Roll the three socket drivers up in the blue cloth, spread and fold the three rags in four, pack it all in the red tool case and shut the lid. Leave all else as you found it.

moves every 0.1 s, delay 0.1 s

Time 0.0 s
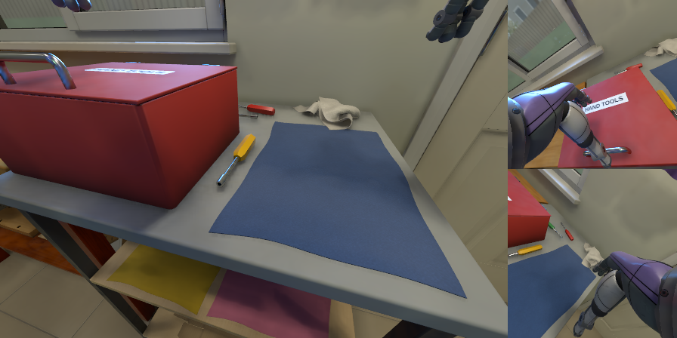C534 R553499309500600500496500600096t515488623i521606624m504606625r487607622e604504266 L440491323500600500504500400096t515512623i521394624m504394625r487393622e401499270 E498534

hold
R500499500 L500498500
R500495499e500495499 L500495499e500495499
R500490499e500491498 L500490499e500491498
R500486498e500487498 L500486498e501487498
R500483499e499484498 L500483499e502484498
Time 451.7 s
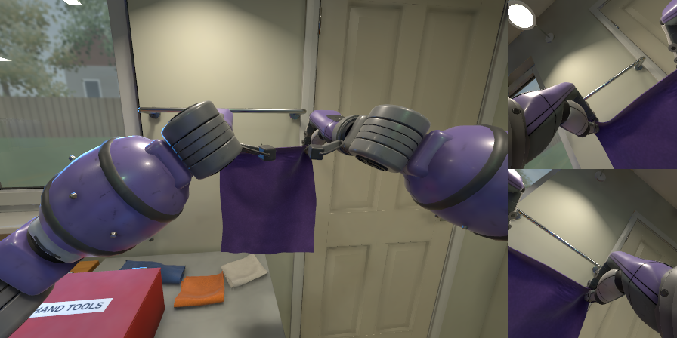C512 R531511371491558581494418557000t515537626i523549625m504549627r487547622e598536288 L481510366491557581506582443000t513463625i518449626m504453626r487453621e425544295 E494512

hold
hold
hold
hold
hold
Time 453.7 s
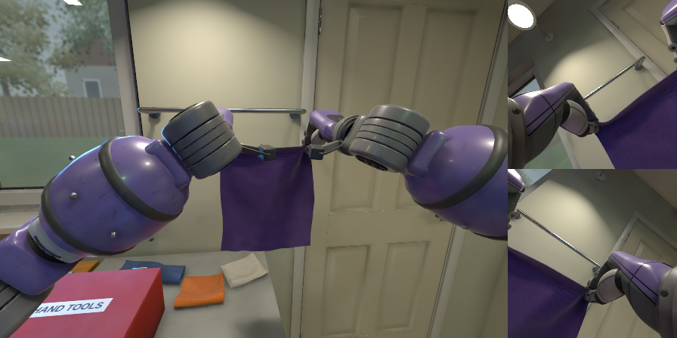C512 R531511371491558581494418557000t515537626i523549625m504549627r487547622e598536288 L481510366491557582506582443000t513463625i518449626m504453626r487453621e425544295 E494512

hold
hold
hold
hold
R495505501499500500500 L495506501499500500500
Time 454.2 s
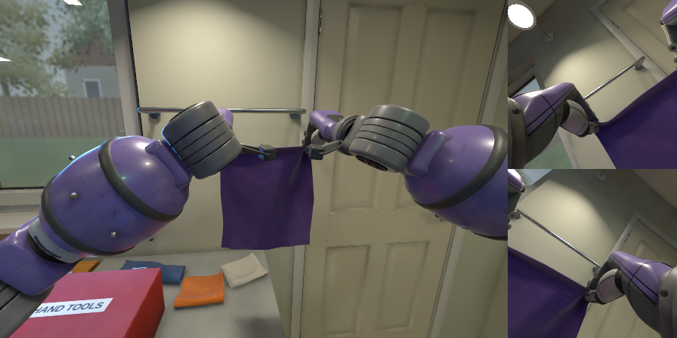C512 R531511371491558581494418557000t515537626i523549625m504549627r487547622e598536288 L481510366491557582506582443000t513463625i518449626m504453626r487453621e425544295 E494512

R490511502 L490511503
R486517504498500500500 L486516504498500500500
R484518504498500500500 L484518504498500499500
R484519504498501500500 L483520505497500499500
R483520504498500499500 L483521505497501500500
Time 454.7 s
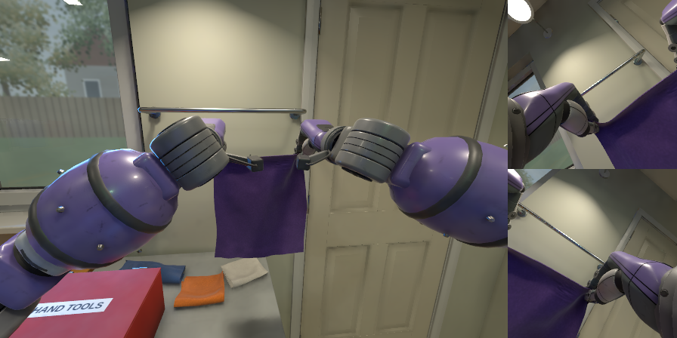C512 R526517372491560580494420559000t515538626i523549625m504549627r487547622e596538291 L476516367491559580506581441000t513463625i518449626m504453626r487453621e420549294 E494512

R483521504497500499500 L483521504497501500500
R483521504497500500500 L483522504497500500500e484510491
R484520503497500500500e490504507 L485520504
R486519502e491503506 L486519503498500500500
R488518502498500500500 L488517502497500499500
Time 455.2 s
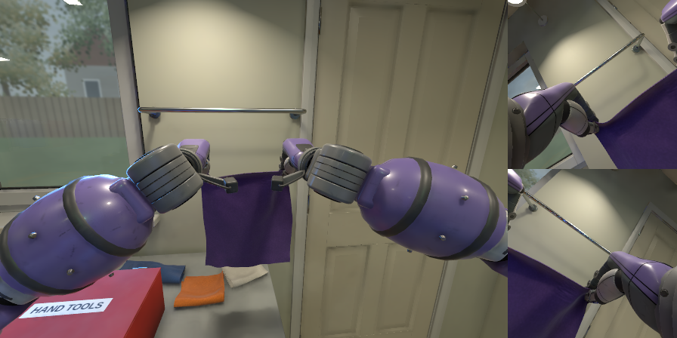C512 R517528374492563577493423563000t515538626i523549625m504549627r487547622e590542295 L467528369492563577506578437000t513463625i518449626m504453626r487453621e413555289 E494512

R489518502497500500500 L488518502497500499500
R489517502497500499500 L489517502498500500500
R488518502498500499500 L489519502498500500500
R489519502498500500500 L489518502497500500500
R490518501497500500500 L490518502497500499500
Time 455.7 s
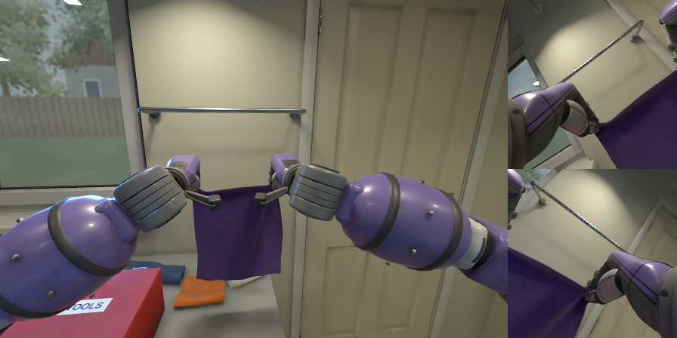C512 R511537375492567574493425566000t514538626i523549625m504549627r487547622e585545298 L461537370492566575507575434000t513463625i518449626m504453626r487453621e408560285 E494512

R491516501 L490516502498500499500
R491515501498500500500 L491516501498500500500
R492514501498500500500e494502503 L492514501498500500500
R493513501498500500500 L493512501498500500500
R495510501 L495510500
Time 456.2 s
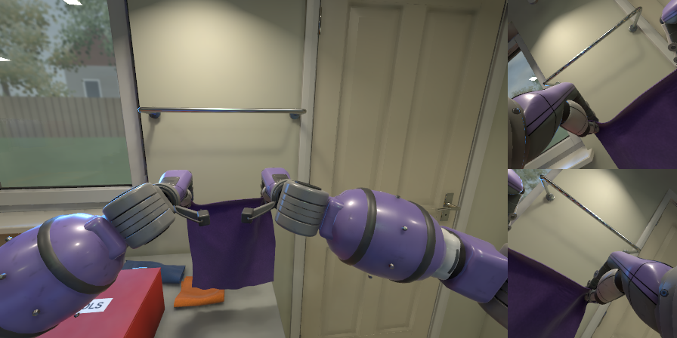C512 R506546376492570571493428569000t514538626i523549625m504549627r487547622e582548300 L456546371493569572507572431000t513463625i518449626m504453626r487453621e404564282 E494512

R497508500499500500500 L497507500499500500500e496500497
R498504500 L498504500
hold
L500501500
hold
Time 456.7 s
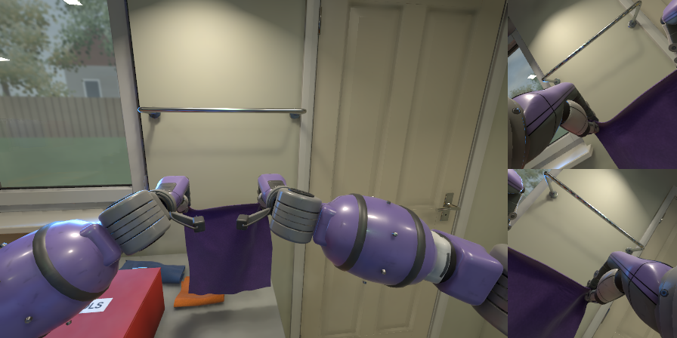C512 R504549376492570571493429570000t514538626i523549625m504549627r487547622e580549301 L454549371493570571507571430000t513463625i518449626m504453626r487453621e402564280 E494512

hold
E500501
E503515
E509542
E515574
E520598
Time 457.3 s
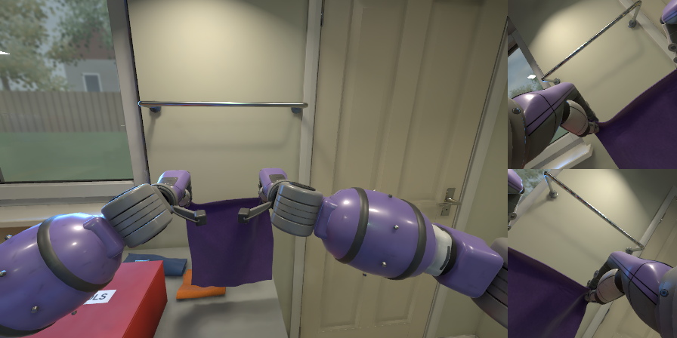C515 R506548376493570571494429570000t514538626i523549625m504549627r487547622e581548300 L456548371494571571506571430000t513463625i518449626m504453626r487453621e403564281 E495515

E520601
E516581
hold
hold
hold
